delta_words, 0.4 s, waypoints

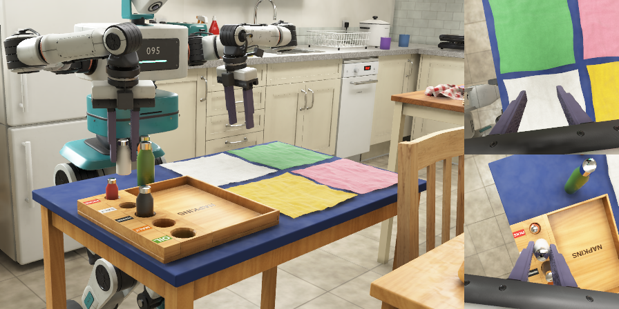R -228 336 1206, -4 99 14, 96 0 28, 32. L 39 346 1655, 13 98 11, 66 0 -75, 64. Base. Camera 480, 1 26 97, 100 -3 0

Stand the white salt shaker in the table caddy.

R right 13 down 2 near 20 tipnear 1 ccw 4 close 6 L right 0 tipaway 0 B500500500
